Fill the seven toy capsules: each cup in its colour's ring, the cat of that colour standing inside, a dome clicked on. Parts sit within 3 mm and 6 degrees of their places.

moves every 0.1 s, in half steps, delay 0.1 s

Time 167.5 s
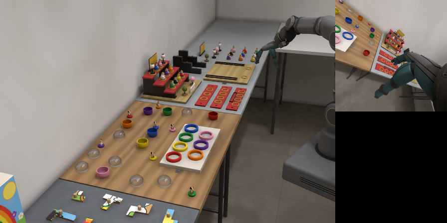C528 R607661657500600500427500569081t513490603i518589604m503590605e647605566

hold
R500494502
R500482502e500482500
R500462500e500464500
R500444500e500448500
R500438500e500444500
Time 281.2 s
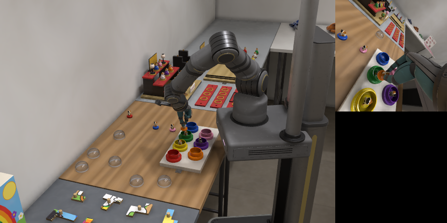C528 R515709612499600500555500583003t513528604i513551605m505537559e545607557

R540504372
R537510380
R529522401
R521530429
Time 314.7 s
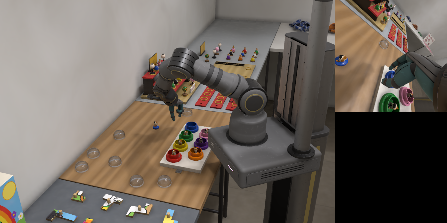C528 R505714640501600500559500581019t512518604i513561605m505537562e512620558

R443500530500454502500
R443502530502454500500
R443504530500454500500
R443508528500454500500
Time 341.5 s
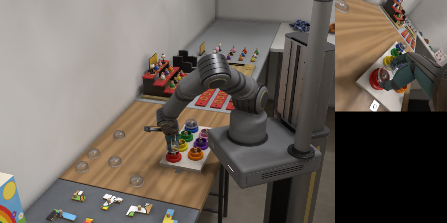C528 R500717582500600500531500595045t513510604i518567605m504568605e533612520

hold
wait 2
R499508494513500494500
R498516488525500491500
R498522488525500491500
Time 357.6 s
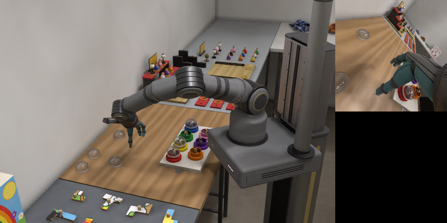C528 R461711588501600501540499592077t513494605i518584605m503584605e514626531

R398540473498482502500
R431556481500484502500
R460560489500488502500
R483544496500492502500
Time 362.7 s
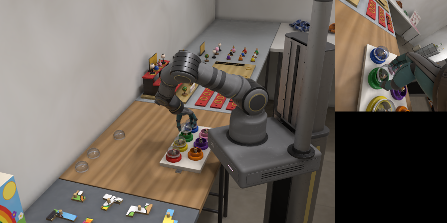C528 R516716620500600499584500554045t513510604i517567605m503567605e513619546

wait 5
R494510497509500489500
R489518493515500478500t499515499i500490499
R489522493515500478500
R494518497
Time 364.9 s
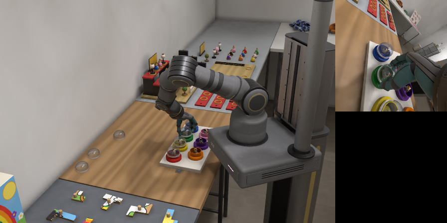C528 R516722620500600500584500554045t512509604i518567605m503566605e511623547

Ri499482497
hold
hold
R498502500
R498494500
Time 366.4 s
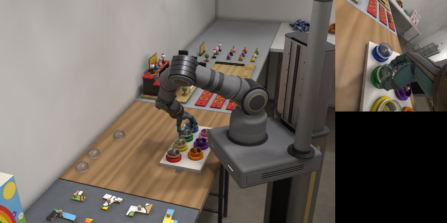C528 R516721620500600500584500554046t512509604i518567605m503567605e512622547

R500506500t500499500i500502500m500502500
Rt500499500i500502500m500502500
R500502500t500498500i500503500m500503500
Rt500493500i500508500m500508500
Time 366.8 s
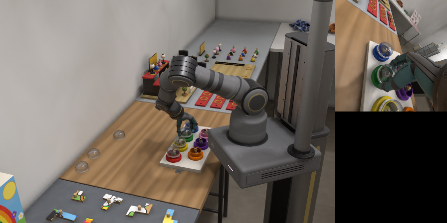C528 R516722620500600500584500554051t512506604i518569605m503569605e511623547

R500498500t501489500i500513500m500513500
R498484500i499512500m500513500
R496466501498498500500
R478448503500488500500
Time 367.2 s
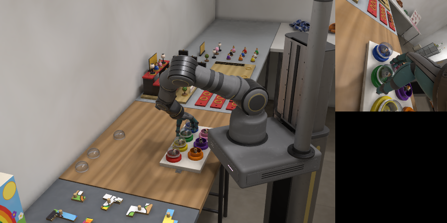C528 R516721620500600500584500554074t513496604i518583606m503582605e511622547

R457440508500478500500
R419448517500466500500
R388464523500458500500
R366480528500454500500
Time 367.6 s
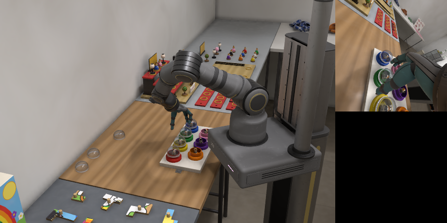C528 R508712621500600500576500565077t513495604i518584605m503584605e514618545

R361492528500452500500
R360498526500452500500
R361500528500452500500
R358500527500452502500
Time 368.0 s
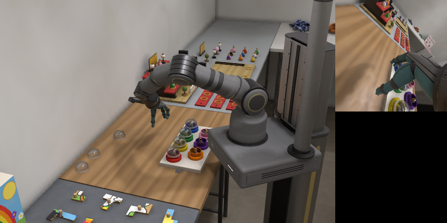C528 R484711626501600500556500583077t513495604i517584605m503584605e512622548

R359500529500452502500
R359504529500452502500
R361510528500452502500
R368524525500454502500
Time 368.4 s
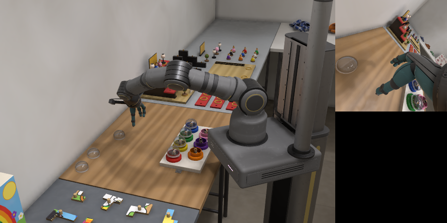C528 R461711630501600500531500595077t513495604i517584605m503584605e507629555

R384540523500456502500
R416556517500462502500
R449560511498470502500
R476546505498480502500
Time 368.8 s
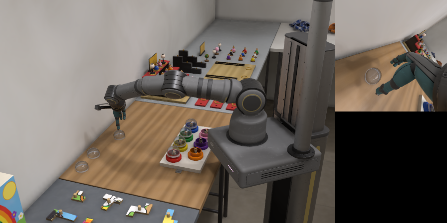C528 R442717634501600500507500600077t513495604i517584605m503584605e505642566

hold
hold
hold
hold
hold
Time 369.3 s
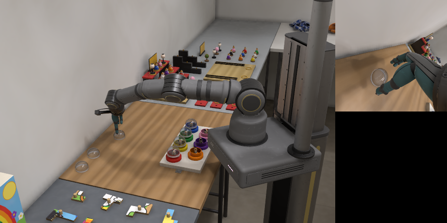C528 R440722634500600499500501600077t513495604i517584605m503584605e505646568

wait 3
R500526500t500506500i500495500m500495500
R500552500t500512500i500489500m500489500
R500564500t500512500i500489500m500488500
R500552500t499511500i500490500m500488500
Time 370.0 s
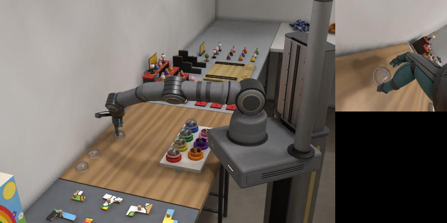C528 R440727634500600499500501600061t513503605i517576606m503577605e504649569

R500530500t499502500i500498500m500496500
R500514500t500506500i500497500m500498500
Rt501510499i500495499m500498499
Rt501515498i500492499m500496499
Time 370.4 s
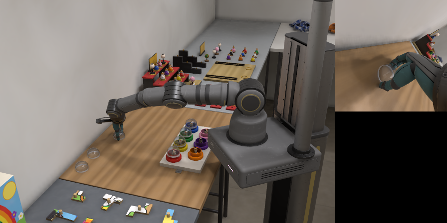C528 R440732634500600499500501600049t513509605i517571606m503570605e505654571

hold
Rt500514498i500490499m500494499
Ri500489499
hold
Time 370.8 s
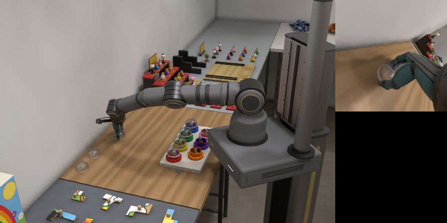C528 R440732634500600499500501600045t513512604i518570605m503569605e505655571

hold
hold
hold
R502476500502504500500
R504452499502508500500
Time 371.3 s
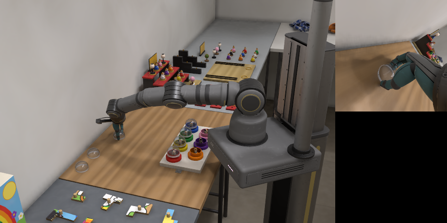C528 R440732634500600499501501600044t512512604i518569605m503568605e505654571

R512418498502514500500
R528402496500520500500
R558400492500526500500
R587412487500530500500
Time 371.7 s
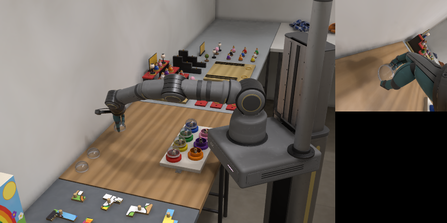C528 R443719634500600500509500600044t512512604i518569605m503568605e504646568

R615442483500532500500
R633466481500532498500
R641488479500532498500
R643496479500534498500
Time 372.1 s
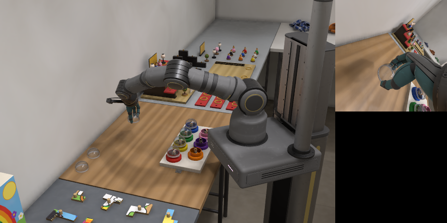C528 R462710632499600500527500596044t512512604i518569605m503568605e507629557

R643500481500534498500
R643500481500534498500
R643500481500532498500
R641500479500532498500
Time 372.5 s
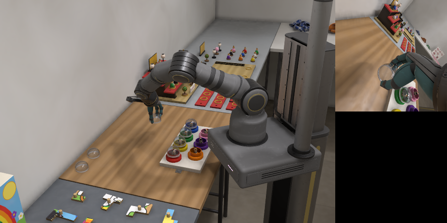C528 R486709628499600500544500590044t512512604i518569605m503568605e512620550

R641500481500532498500t502513498i499491499
R641500481500532498500
R641500481500532500500
R639504480500532500500
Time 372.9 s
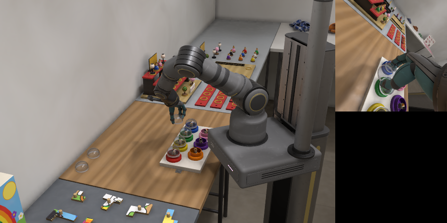C528 R509709625500600500560500580044t513512604i517569605m503568605e517614546

R633512482500532498500
R621522484500530498500
R595534487500526498500
R565542491500520500500
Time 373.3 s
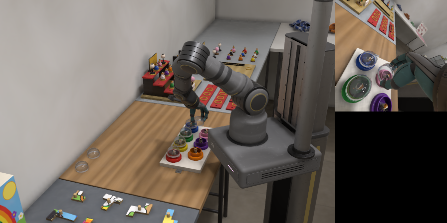C528 R532712622500600500574500568044t513512604i517569605m503568605e520610545

R534534496500512498500
hold
R502506500
hold
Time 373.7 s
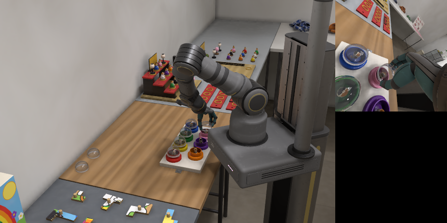C528 R538717621500600500578500562045t513511604i517569605m503568605e517613549

hold
hold
Rt500514499m501496500
hold
hold
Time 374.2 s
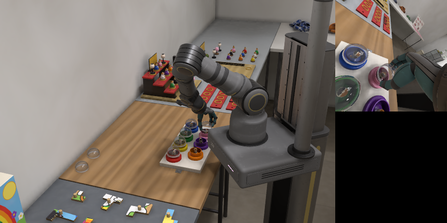C528 R538717621500600500578500562046t513510604i517569605m503568605e517613549

R494506497509500491500
R489516493517500480500
R489520493517500480500
R495518495
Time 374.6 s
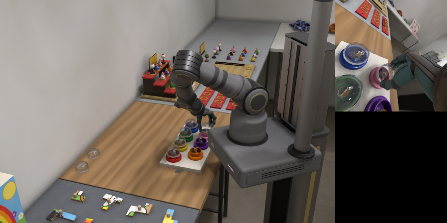C528 R537718621507600506578491562046t513510605i517569605m503569605e515617545

R502512502500500498500
R507508507495500505500
R509506507488500514500
R509508507485500520500
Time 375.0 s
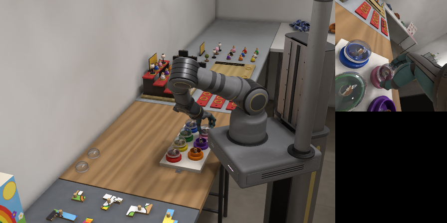C528 R537721621508599507578489562046t513510605i517569605m503569605e512622543

R504508503
R500506502493500509500
R498502498
R498502498
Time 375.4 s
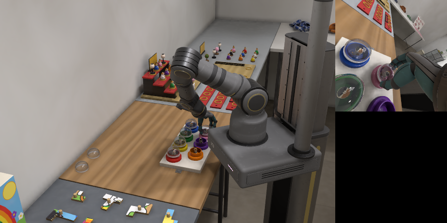C528 R538722622500600500578500562046t512510605i517569605m503569605e514617551

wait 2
R498510500t501518497i500489499m500494499
R498518498t502527494i500483498m500491498
R498520498t502528493i500482497m500490498
Rt502528493
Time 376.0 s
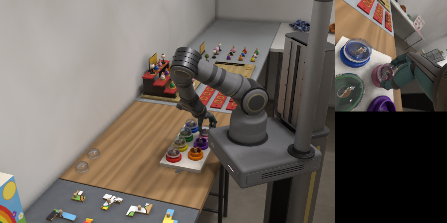C528 R538722621500600500578500562045t512511605i518569605m503568605e514617551

R498512500
hold
hold
R498502500
R498492500
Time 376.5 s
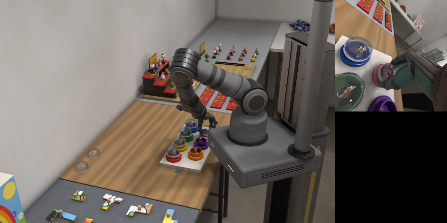C528 R538723621500600500578500562045t512511604i518569605m503568605e513618551

R498490500
R498490500
hold
hold
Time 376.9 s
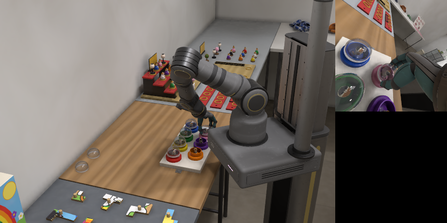C528 R538722621500600500578500562045t512511604i518569605m503568605e514617551

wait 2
R500504500t501514498i499491499m500495499
R500508500t501500500i500499500m500499500
R500508500t500499500i500501500m500501500
R500506500t500499500i500502500m500502500
